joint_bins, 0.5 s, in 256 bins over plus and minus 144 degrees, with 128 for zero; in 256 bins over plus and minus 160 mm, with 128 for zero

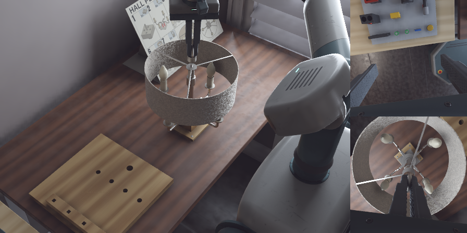R joints 117 55 -97 107 -71 100 -78, 541 -327 322, 0 -1 -100, 76 65 0, 7. L joints 8 116 8 117 121 -92 28, 388 488 358, 0 0 -100, 0 -100 0, 128. Torso joints 638. Base. Camera -60 542 1127, 42 -56 -71, -79 -61 0

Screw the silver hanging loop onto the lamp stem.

127 128 128 129 127 127 128 1 128 128 128 128 128 128 128 255 128 128 128 128
